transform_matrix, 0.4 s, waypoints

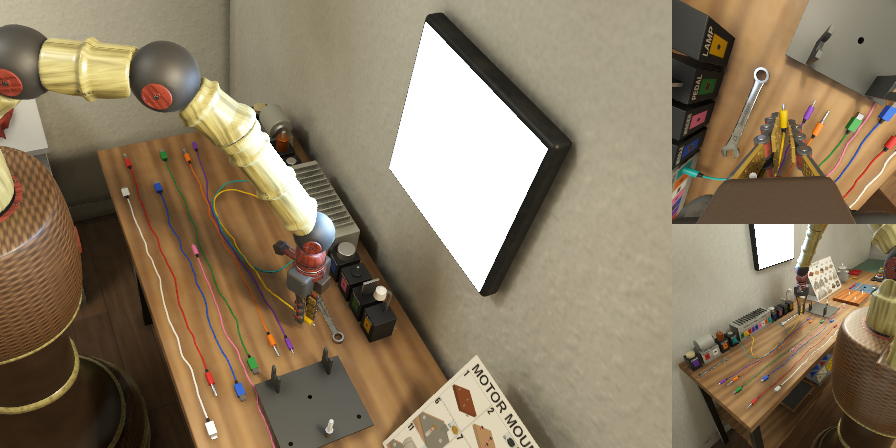R 620 -320 69, 1 0 -100, -88 -48 -1, 10. Base. Camera 199 -1050 1290, 37 57 -73, 90 -42 12
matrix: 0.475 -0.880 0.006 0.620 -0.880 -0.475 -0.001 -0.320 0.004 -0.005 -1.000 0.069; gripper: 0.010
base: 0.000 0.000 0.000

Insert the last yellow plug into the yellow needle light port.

matrix: 0.887 -0.462 0.002 0.652 -0.462 -0.887 -0.001 -0.351 0.002 0.000 -1.000 0.090; gripper: 0.000
